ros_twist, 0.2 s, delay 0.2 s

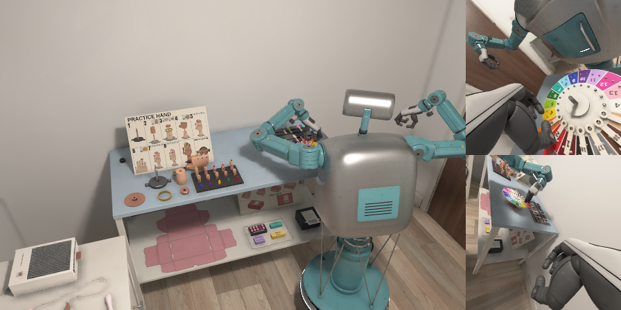R 401 -351 165, 0 0 -100, 67 74 0, 8, tips 17 31 106, 18 63 108, 6 43 74. L 477 113 78, 2 0 -100, 41 91 1, 8, tips 17 -31 106, 18 -64 108, 6 -44 71. Base. Camera -1197 705 1221, 81 -8 -58, -11 -99 -2

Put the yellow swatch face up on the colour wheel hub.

right_twist: {linear: {x: 0.000, y: 0.000, z: 0.000}, angular: {x: 0.00, y: 0.00, z: 0.00}}
right_gripper: {position: 0.008}
right_thumb: {thumb_x: 0.000, thumb_y: 0.000, thumb_z: 0.000}
right_index: {index_x: 0.000, index_y: 0.000, index_z: 0.000}
right_middle: {middle_x: 0.000, middle_y: 0.000, middle_z: 0.000}
left_twist: {linear: {x: 0.111, y: 0.064, z: 0.153}, angular: {x: 0.00, y: 0.03, z: 0.81}}
left_gripper: {position: 0.008}
left_thumb: {thumb_x: 0.000, thumb_y: 0.000, thumb_z: 0.000}
left_index: {index_x: 0.000, index_y: 0.000, index_z: 0.000}
left_middle: {middle_x: 0.000, middle_y: 0.001, middle_z: 0.007}
cmd_vel: {linear: {x: 0.000, y: 0.000}, angular: {z: 0.00}}
